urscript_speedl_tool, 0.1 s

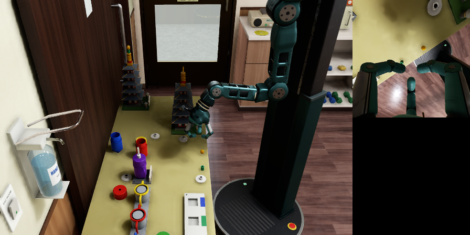R 95 939 1196, 1 100 1, 93 -1 36, 28, tips 0 -23 136, 19 11 137, -19 11 137. Base. Camera 1808, -1 57 82, 100 1 0

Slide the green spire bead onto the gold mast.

speedl(in_tool([-0.151, -0.019, 0.186, 0.01, 0.01, -0.20]), a=5)
rq_move(207)
set_thumb([0.000, 0.000, 0.000])
set_index([0.000, 0.000, 0.000])
set_middle([0.000, 0.000, 0.000])
set_base([0.000, 0.000, 0.00])
